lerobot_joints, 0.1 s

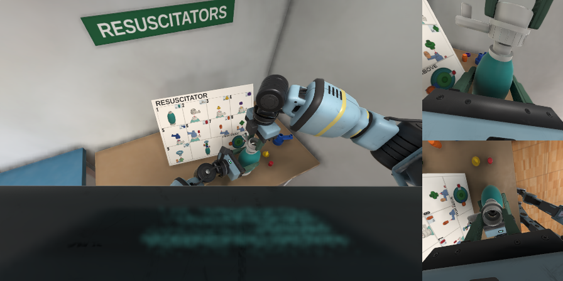R joints 73 36 -73 106 72 -98 -46, 415 -154 231, 0 -1 -100, -92 -39 1, 40. L joints 18 -2 -41 79 -105 23 -71, 418 -158 125, 45 -88 -17, -89 -46 0, 71. Torso joints 519. Base. Camera 81 0 694, 59 0 -81, 0 -100 0
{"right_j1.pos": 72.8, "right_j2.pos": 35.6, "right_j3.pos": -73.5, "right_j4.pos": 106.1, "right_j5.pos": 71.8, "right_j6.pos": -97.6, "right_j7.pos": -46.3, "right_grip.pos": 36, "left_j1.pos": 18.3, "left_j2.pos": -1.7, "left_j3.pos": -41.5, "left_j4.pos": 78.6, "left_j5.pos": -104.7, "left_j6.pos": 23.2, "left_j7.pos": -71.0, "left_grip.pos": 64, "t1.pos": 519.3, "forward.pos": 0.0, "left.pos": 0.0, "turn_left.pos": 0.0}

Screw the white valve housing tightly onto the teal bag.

{"right_j1.pos": 71.8, "right_j2.pos": 35.3, "right_j3.pos": -73.9, "right_j4.pos": 105.5, "right_j5.pos": 70.7, "right_j6.pos": -96.6, "right_j7.pos": -45.7, "right_grip.pos": 31, "left_j1.pos": 18.4, "left_j2.pos": -1.7, "left_j3.pos": -41.5, "left_j4.pos": 78.3, "left_j5.pos": -104.5, "left_j6.pos": 23.1, "left_j7.pos": -71.2, "left_grip.pos": 61, "t1.pos": 519.3, "forward.pos": -0.1, "left.pos": 0.0, "turn_left.pos": 0.0}
